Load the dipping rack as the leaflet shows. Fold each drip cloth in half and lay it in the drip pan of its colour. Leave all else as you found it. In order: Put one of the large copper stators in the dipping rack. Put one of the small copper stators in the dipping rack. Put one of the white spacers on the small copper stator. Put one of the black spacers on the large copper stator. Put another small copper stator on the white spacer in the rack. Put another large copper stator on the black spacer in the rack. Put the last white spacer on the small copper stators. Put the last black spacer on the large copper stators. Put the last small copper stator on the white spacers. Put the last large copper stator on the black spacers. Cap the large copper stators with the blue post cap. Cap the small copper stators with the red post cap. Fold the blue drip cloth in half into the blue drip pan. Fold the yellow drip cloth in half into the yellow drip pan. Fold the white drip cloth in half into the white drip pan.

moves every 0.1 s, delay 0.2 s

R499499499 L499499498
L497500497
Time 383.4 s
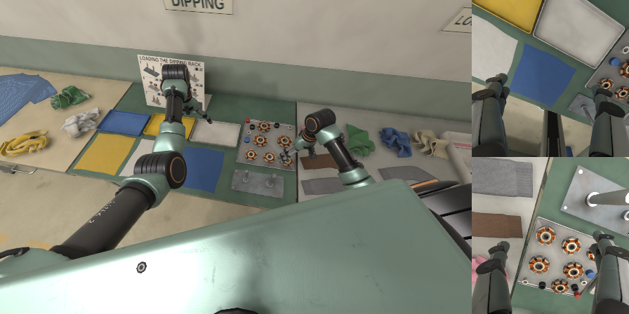C562 R570659339500600499403500476126t500425646i512574647m488574647e598615266 L452638368500600499597500522126t500575645i512426647m488426647e452592289

L493502495
L485506490
L477509485
L469513479
L464515475
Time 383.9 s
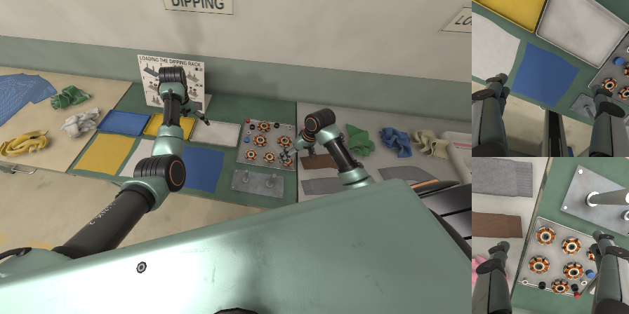C562 R569659339500600499403500476126t500425646i512574647m488574647e598615266 L446641365500600499597500522126t500575645i512426647m488426647e450597287

L462516472
L462515471
L463514470
L464513470
L463513468
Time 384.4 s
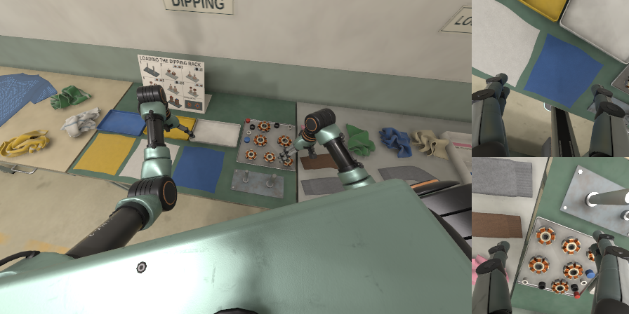C562 R570659339500600499403500476126t500425646i512574647m488574647e598615266 L428649352500600500597500522126t500575645i512426647m488426647e441609276

L464512468
L464510467
L464508467
L465508465
L467508464
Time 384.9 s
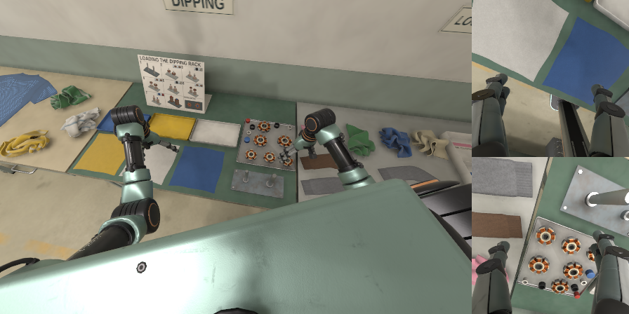C562 R570659339500600499403500476126t500425646i512574647m488574647e598615266 L409655336500600500597500522126t500575645i512426647m488426647e427618261

L468507462
L469506462
L469505461
L469504462
L471503464
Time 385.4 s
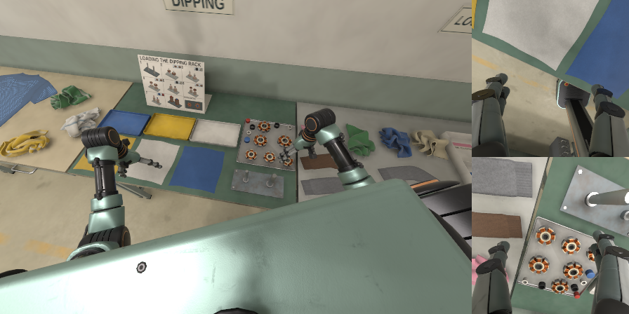C562 R570659339500600499403500476126t500425646i512574647m488574647e598615266 L392659317500600500597500522126t500575645i512426647m488426647e409620242

L474502467
L480501474
R501499499 L486500483
L493500491
hold
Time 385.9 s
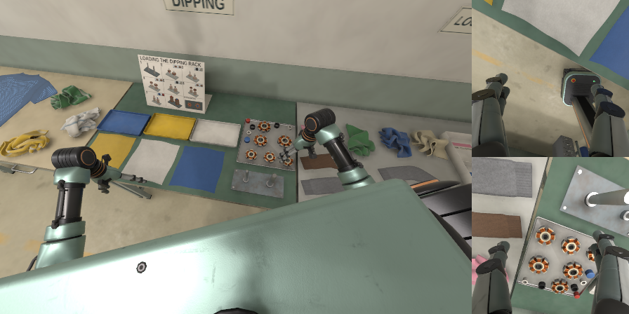C561 R570659339500600499403500476126t500425646i512574647m488574647e599615267 L381660303500600500597500522126t500575645i512426647m488426647e394614226

hold
hold
hold
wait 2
L500498498
hold
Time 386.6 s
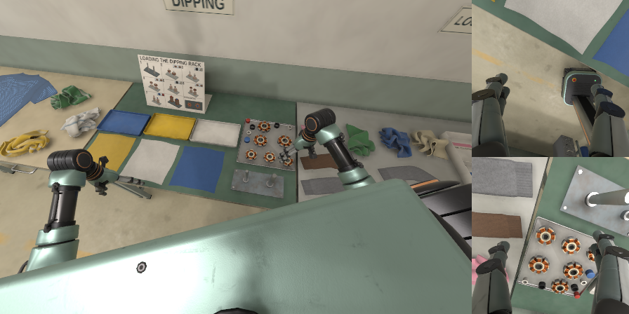C561 R570659339500600499403500476126t500425646i512574647m488574647e599615266 L380660302500600499597500522126t500575645i512426647m488426647e393613225

L500499498
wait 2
R500498499 L500498499
R500494499e499495500 L500493499e500494500
R500486499e499487500 L500485499e500486500
R501478499e500480501 L500478499e500479501
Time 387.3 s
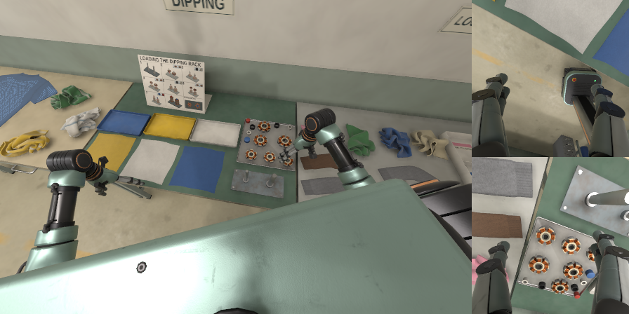C562 R570659339500600499403500476126t500425646i512574647m488574647e599614266 L380660302500600499597500522126t500575645i512426647m488426647e393613224

R501472498e501476502 L501473499e498476501
R500472499e501477502 L501473499e499477501
R500475499e500478501 L500475499e499478501
R500478499e499479500 L500477499e500478501
R501481499e498480499 L500481499e502479500
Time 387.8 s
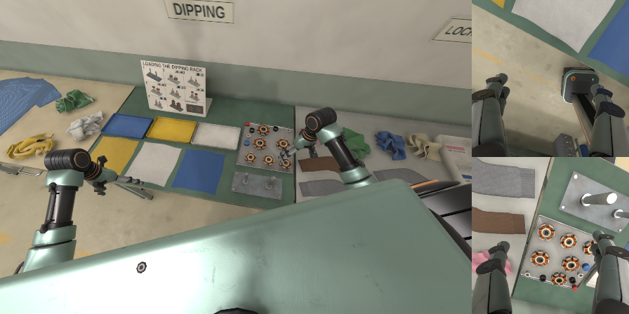C561 R570657339500600499403500476126t500425646i512574647m488574647e599613267 L380658302500600499597500522126t500575645i512426647m488426647e392612224

R501487499e496484498 L501487499e503483500
hold
hold
hold
hold
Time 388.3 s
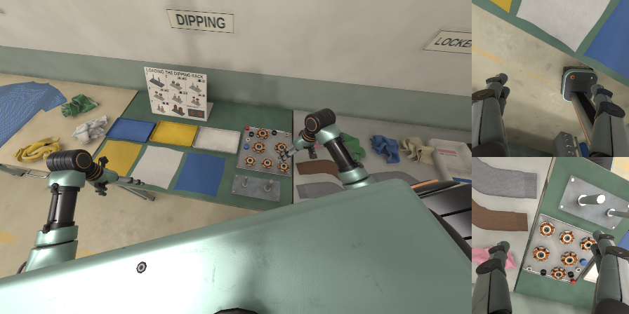C561 R570660339500600499403500476126t500425646i512574647m488574647e598615266 L380660302500600499597500522126t500575645i512426647m488426647e393613224

hold
B503501502
B513504507
B528510514
B543515520
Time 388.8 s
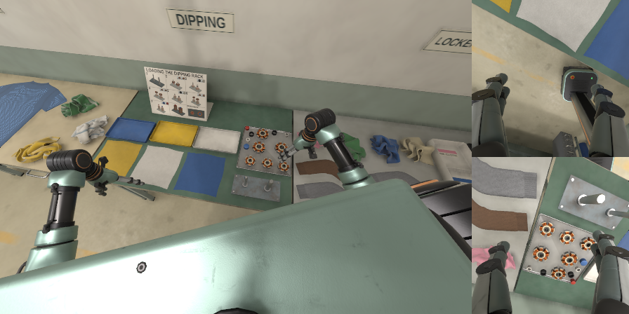C561 R570659339500600499403500476126t500425646i512574647m488574647e597615268 L380660302500600500597500522126t500575645i512426647m488426647e392613225

B551518524
B551518525
B546516523
B535512518
B520506510
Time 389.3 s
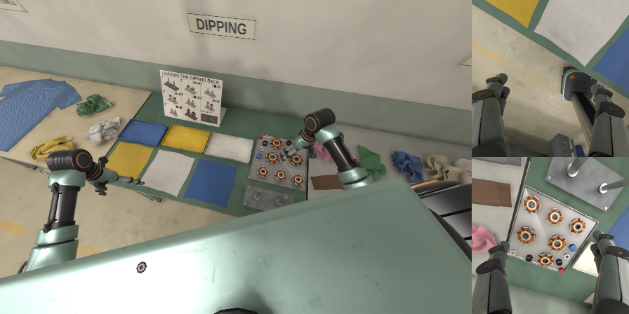C562 R570660339500600498403500476126t500425646i512574647m488574647e598615267 L380661301500600499597500522126t500575645i512426647m488426647e392613224

hold
hold
hold
hold
hold
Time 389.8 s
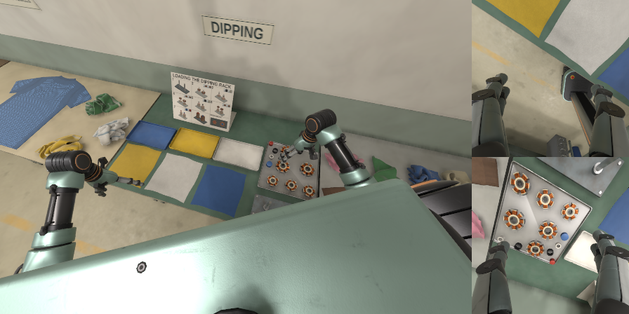C561 R570659339500600499403500476126t500425646i512574647m488574647e599615266 L380660301500600500597500522126t500575645i512426647m488426647e392613224

hold
hold
hold
hold
hold
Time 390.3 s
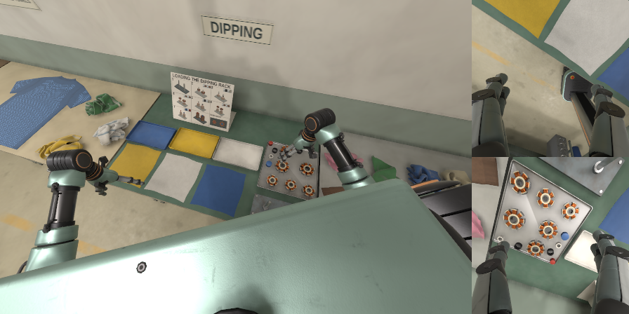C562 R570659339500600499403500476126t500425646i512574647m488574647e599615265 L380660302500600499597500522126t500575645i512426647m488426647e393613223

R500502502500498500500t500501500i500499500m500499500
R500507506500496500500t500503500i500497500m500497500
R500514510500492500500t500506502i500496501m500496501
R500521513500488500500t500503500i500498500m500498500
R500527516501484500500t500505501i500496501m500497501
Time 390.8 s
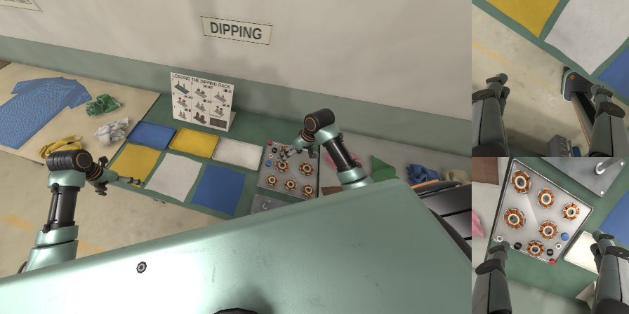C561 R570661341500600499404500473126t500427646i512572647m488572647e596616267 L380660302500600499597500522126t500575645i512426647m488426647e393613224

R500531516501482500500t500514503i500489503m500489503
R500533515501482500500t500502499i500497499m500497499
R500535514500482500500t500500498i500499498
R500536511501482500500t500497497i500501498m500501498
R500536508501482500500t500501499i500498499m500498499
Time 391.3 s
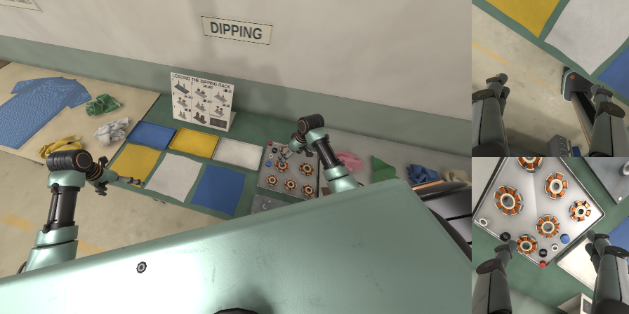C561 R570677349500600499416499446110t500437648i512564648m488564648e585620272 L380660302500600499597500522126t500575645i512426647m488426647e393613224

R500533504501484500500t500503500i500495500m500496500
R500528502501486500500t500505500m500496500
R500520500501490500500t500503500i500499500m500499500
R501512499501494499500t500510501i500493501m500492501
R501505499501497500500t500500499i500498500m500498500
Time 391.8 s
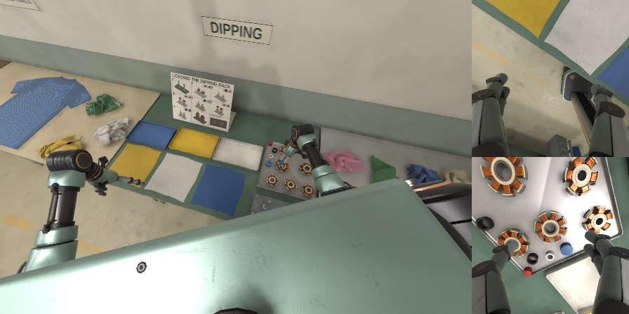C562 R569694353500600499435499424106t500438646i512561647m488562647e579622274 L380660302500600499597500522126t500575645i512426647m488426647e393613224

R500501499500499500500t500504501i500495501m500495501
Rt500513501i500488501m500489501
Rt500498500i500502500m500501500
Ri500504499m500503499
hold
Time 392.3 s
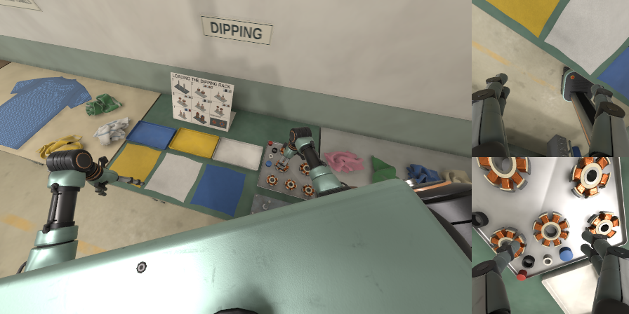C562 R569697353500600499438500422087t500448647i512552648m488553648e578622274 L380660302500600499597500522126t500575645i512426647m488426647e393613224

hold
R501498498
Rm500501500
hold
hold
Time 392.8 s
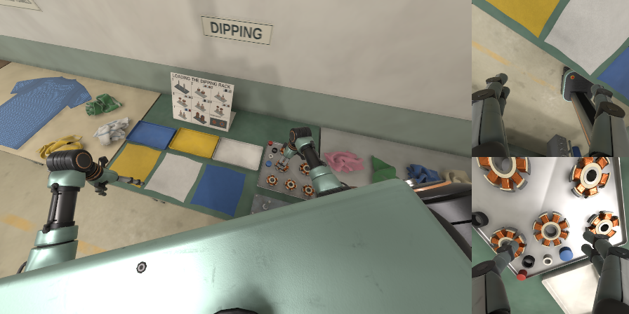C562 R570696352500600499438500422101t500440646i512559647m488558647e578622274 L380660302500600499597500522126t500575645i512426647m488426647e393613224

hold
R500503499
R500508499
R500517498
R500524498
R500528499
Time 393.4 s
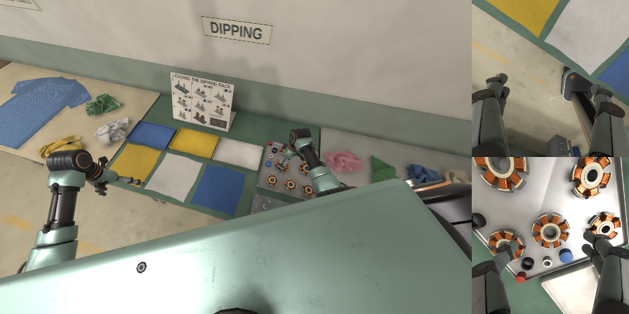C561 R569700352500600499438500422102t500440646i512559647m488559647e577622275 L380660302500600499597500522126t500575645i512426647m488426647e393613224

R500526500
R500519499
R500512499
R500505499
hold
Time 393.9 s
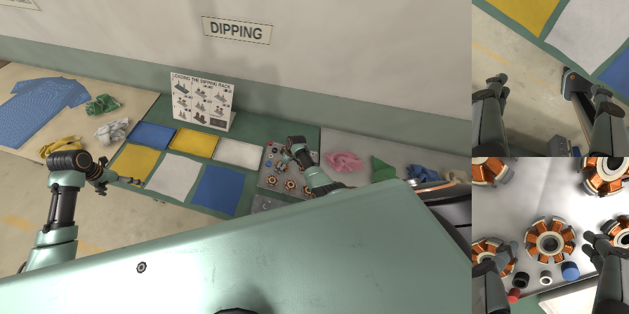C562 R569712352500600499438499422102t500440646i512559647m488559647e573622278 L380660302500600499597500522126t500575645i512426647m488426647e393613224

hold
Rt500505500i500496500m500497500
Rt500512500i500488500m500489500
Rm500489500
Rt500509500i500488500m500489500
Ri500495500m500490500
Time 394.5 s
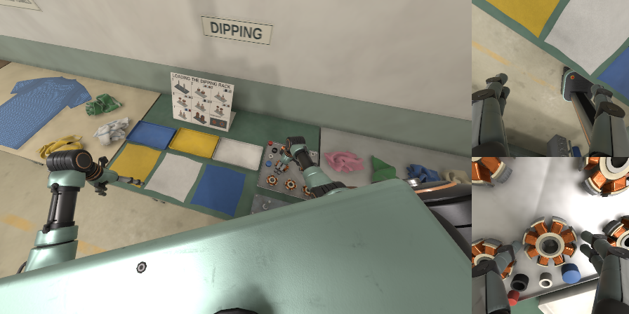C562 R569712352500600499438500422085t500449646i512550647m488551647e573622278 L380660302500600499597500522126t500575645i512426647m488426647e393613224

Rt500498500i500501500m500496500
Rt500497500i500497500m500498500
Rt500507501i500490500m500492500
Rt500517499i500483499m500485499
Rt500520499i500483499m500483499
Rt500523497i500479497m500480497
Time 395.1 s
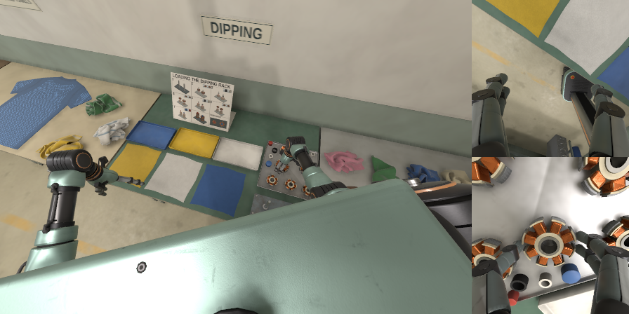C561 R569712352500600499438500422078t500450646i512545647m488545647e573622278 L380660302500600499597500522126t500575645i512426647m488426647e393613224

Rt500523497i500479497m500480497
Rm500480497
Rt500523497i500480497m500481497
hold
R501498499
R501494500
R500488500
R500478499
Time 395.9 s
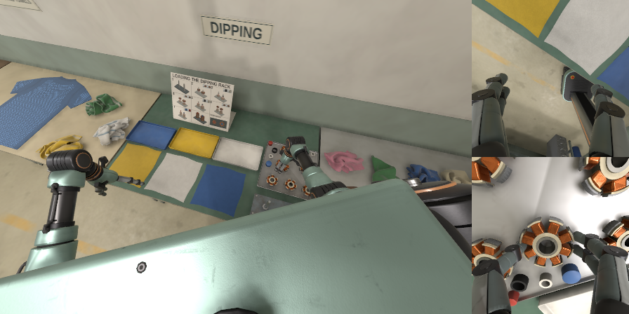C562 R569712352500600499438500422071t500453646i512542646m488542646e573622278 L380660302500600499597500522126t500575645i512426647m488426647e393613224

R500468496500502500500
R500461491500507500500
R498458485500513500500
R498460477500516500500
R498463472500516500500
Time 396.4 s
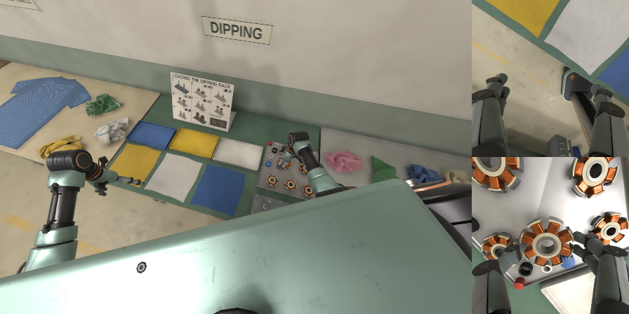C562 R569698350500600500433500426071t500453646i512542646m488542646e579623270 L380660302500600499597500522126t500575645i512426647m488426647e393613224

R498467466500516500500
R497471463500517501500t500521497i500481497
R498474460500517500500
R498477459499516500500
R498481458499516501500
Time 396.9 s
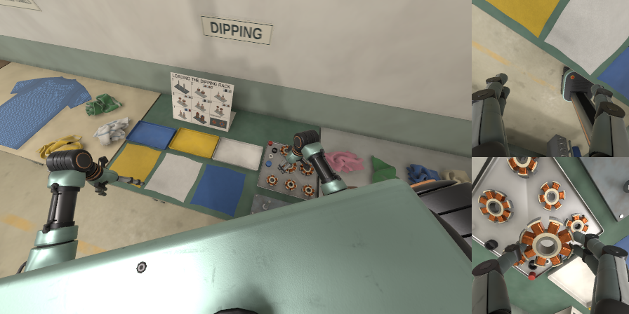C562 R568681334500600500414500449071t500453646i512542646m488541646e591621255 L380660302500600499597500522126t500575645i512426647m488426647e393613224

R498484456500516501500i500482498m500483498
R499489456500516500500t500520498
R500493456499516500500
R501497458499514500500i500483498
R501499464500511500500m500484498
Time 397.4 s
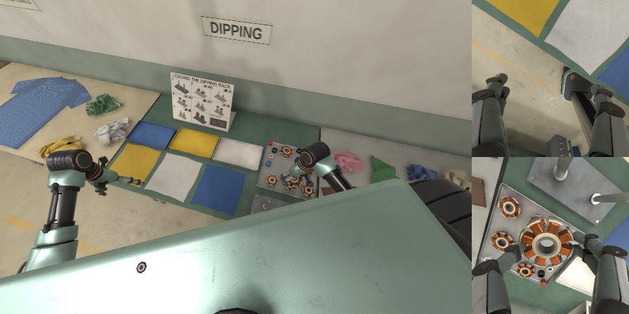C561 R567674312501600500403501476071t500453646i512541646m488541646e603612239 L380660302500600499597500522126t500575645i512426647m488426647e393613224

R500500474
R499499484500502501500
R500499492
hold
hold
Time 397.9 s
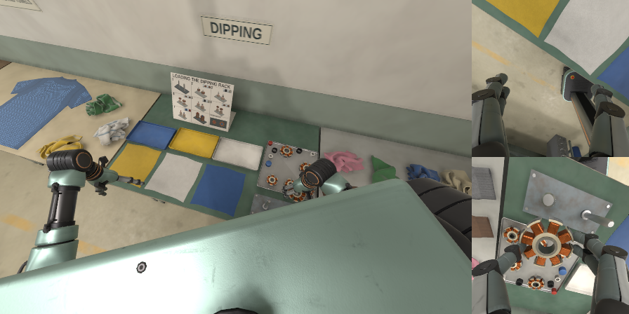C561 R567674299500600500401500489071t500453646i512541646m488541646e608606231 L380660302500600499597500522126t500575645i512426647m488426647e393613225

hold
hold
hold
hold
R500499495
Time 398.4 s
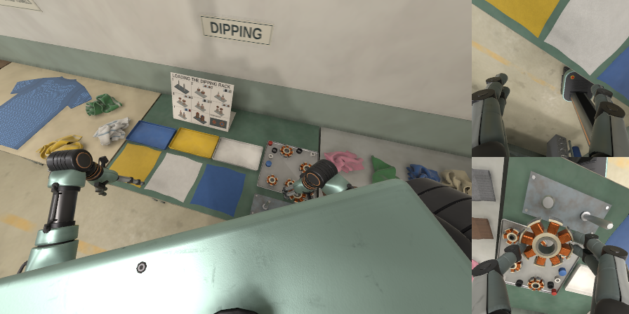C561 R567674298500600500401500489071t500453646i512541646m488541646e608606231 L380660302500600499597500522126t500575645i512426647m488426647e393613225

R500499490
R500499480
R501500473
R501503469
R501505470
R500506480
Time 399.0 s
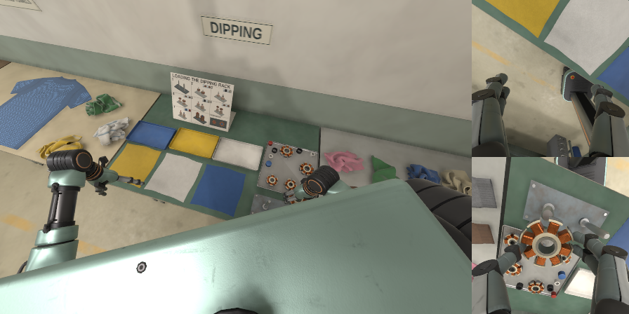C561 R567675290500600500401500488071t500453646i512541646m488541646e611600223 L380660302500600499597500522126t500575645i512426647m488426647e393613224

R500507490
R500505497499500499500
hold
R500498500500500500500
hold
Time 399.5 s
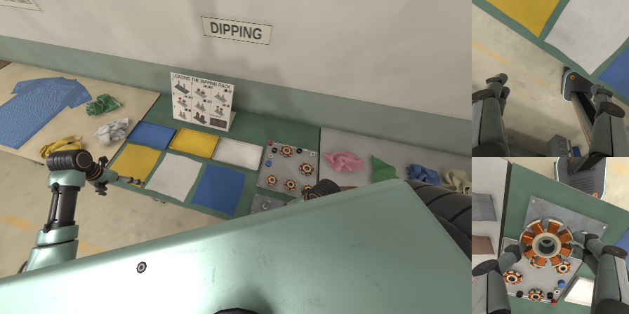C561 R567678283500600499401500488071t500453646i512541646m488541646e607600218 L380660302500600499597500522126t500575645i512426647m488426647e393613225

hold
hold
R500500499
R500503498
R500504498
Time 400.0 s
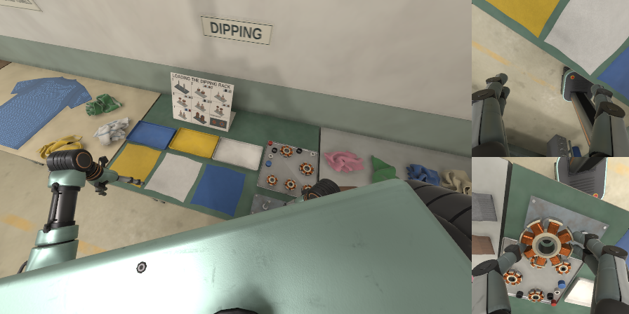C561 R567678283500600499401500489071t500453646i512541646m488541646e608600218 L380660302500600499597500522126t500575645i512426647m488426647e393613225

R501503498
R501502498
R501503498
R500504499
R500505498
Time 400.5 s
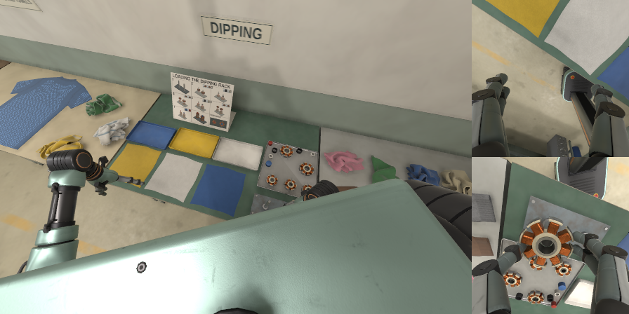C561 R567680283500600499401500488071t500453646i512541646m488541646e606601217 L380660302500600499597500522126t500575645i512426647m488426647e393613225

R500505498
R500505498
R500505498
R500505498
R500504498
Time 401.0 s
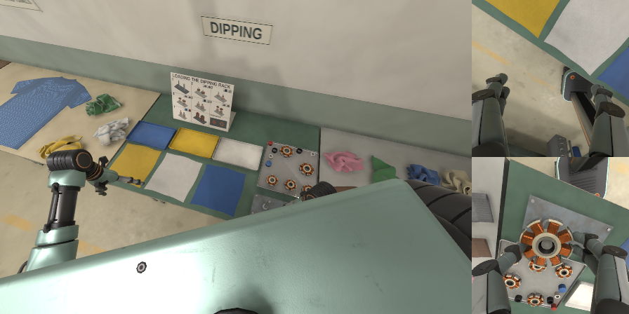C561 R567684283500600499401500488071t500453646i512541646m488541646e603603215 L380660302500600499597500522126t500575645i512426647m488426647e393613224

R500504497t500519498i500484498
R500504497
R500505497500500500500
R500505498
R500503498
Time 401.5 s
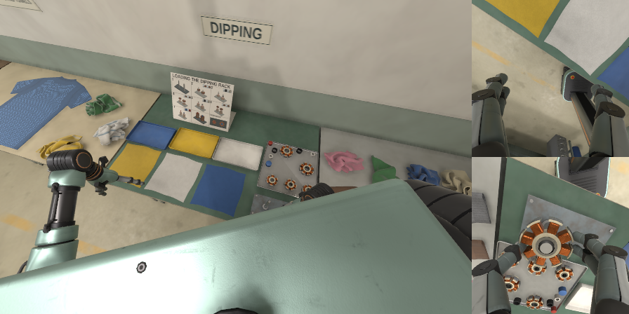C561 R567686283500600499401500488071t500453646i512541646m488541646e601604214 L380660302500600499597500522126t500575645i512426647m488426647e393613224

hold
hold
hold
R500501497
R500503497
R500504498
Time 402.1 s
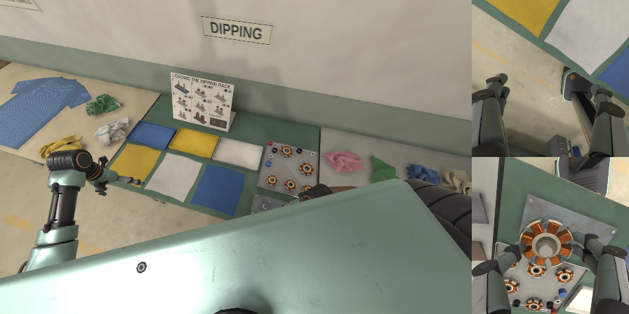C561 R567688283500600499401500488071t500453646i512541646m488541646e599605214 L380660302500600499597500522126t500575645i512426647m488426647e393613225

R500505498
R501505498m500485498
R501505498t500518498
R500505498
R500505498
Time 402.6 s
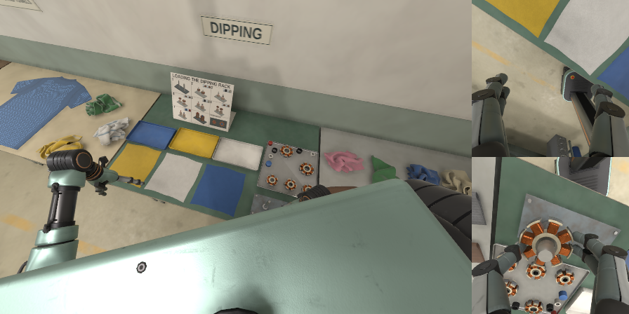C561 R567691283500600499401500488071t500453646i512541646m488541646e598606214 L380660302500600499597500522126t500575645i512426647m488426647e393613225

R500505498
R500505498
R500504498
R500504497
R500504497
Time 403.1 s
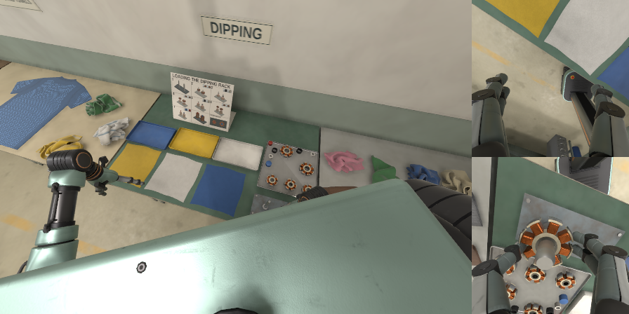C561 R567694283500600499401500488071t500453645i512541646m488541646e595608214 L380660302500600499597500522126t500575645i512426647m488426647e393613225

R500505497
R501505497
R501505497
R501505497
R500505497
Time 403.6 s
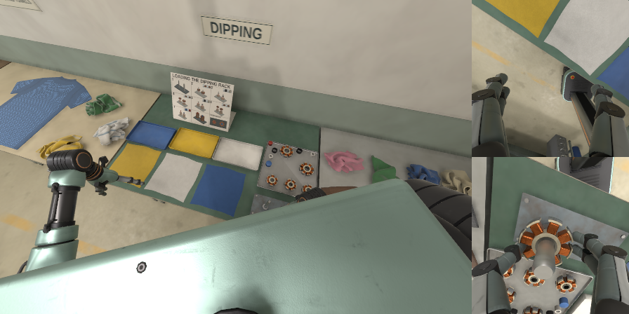C562 R567697283500600499401500488071t500453645i512541646m488541646e593609213 L380660302500600499597500522126t500575645i512426647m488426647e393613224

R500505497
R500505497
R500505497
R500505497
R501505497
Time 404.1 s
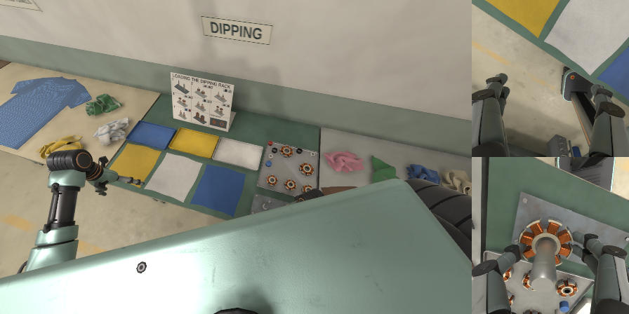C562 R567700283500600500401500488071t500453645i512541646m488541646e591610213 L380660302500600499597500522126t500575645i512426647m488426647e393613224

R501505497t500517499i500486499m500486499
R500505497
R500506497
R501505497
R501504497
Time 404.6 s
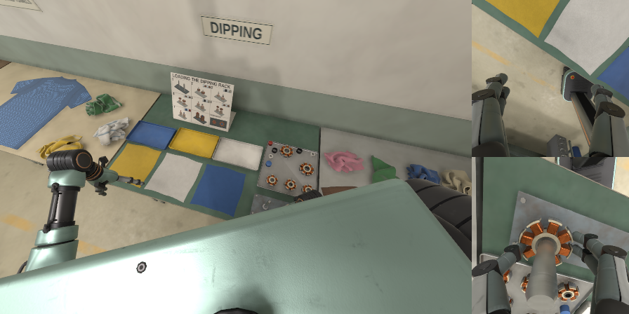C561 R567703283500600500401500488071t500452645i512541647m488540647e590611214 L380660302500600499597500522126t500575645i512426647m488426647e393613224

R500503497
R500502497
R501502497
hold
R500501497
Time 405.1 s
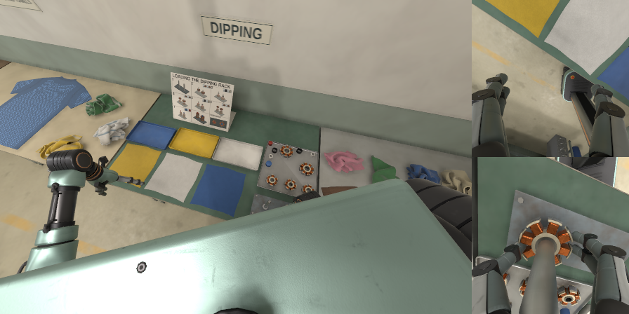C561 R567705283500600500401500488071t500452645i512540647m488540647e589612214 L380660302500600499597500522126t500575645i512426647m488426647e393613224

R500501497
R501502497
R501502497
hold
R501501497
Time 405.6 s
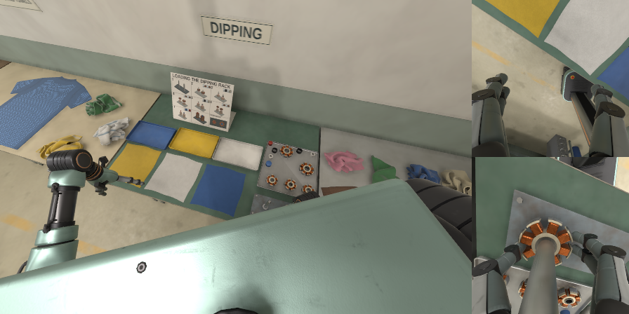C561 R567707283500600500401500488071t500452645i512540647m488540647e588612214 L380660302500600499597500522126t500575645i512426647m488426647e393613224

R501502497
R501503497
R500498498
hold
R501499498
hold
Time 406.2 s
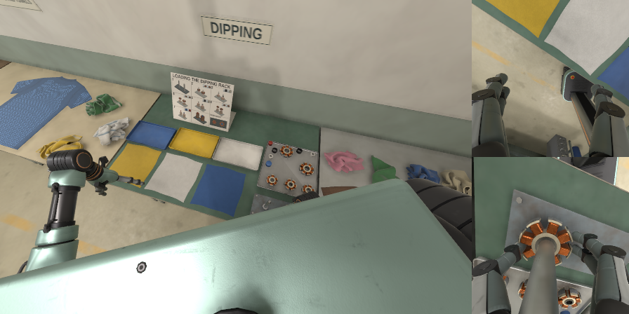C561 R567706283500600499401500488071t500452645i512540647m488540647e588613215 L380660302500600499597500522126t500575645i512426647m488426647e393613225

hold
hold
R501500497t500515499i500488498m500489498
R501499497499500500500t500505500i500499500m500499500
R501496497t500494500i500512500m500512500
R501491497t500489500i500517500m500517500
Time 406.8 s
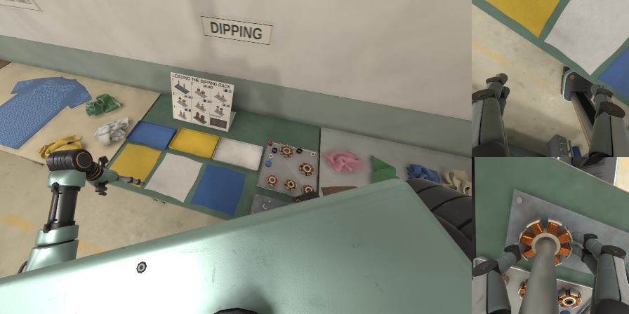C561 R567707283500600499401500488071t500452645i512541647m488541647e588613215 L380660302500600499597500522126t500575645i512426647m488426647e393613225

R501482498t500487500i500517499m500518499
R502472499t500487499i500510499m500510499
R501463499
R501458500t500499500i500501500m500501500
R500453500t500502500m500499500
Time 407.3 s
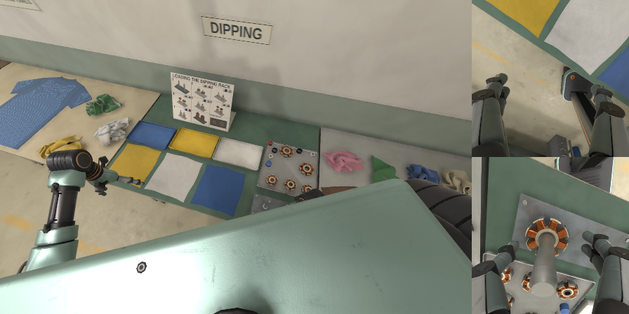C561 R567696283500600499401500488103t500439645i512558646m488559646e594608214 L380660302500600499597500522126t500575645i512426647m488426647e393613225

R499454502t500503500i500499500
R495461513500503500500
R491471526500506500500
R486484537500507500500t500505501i500496501m500496501
R483495543500508500500t500502500i500497500m500497500
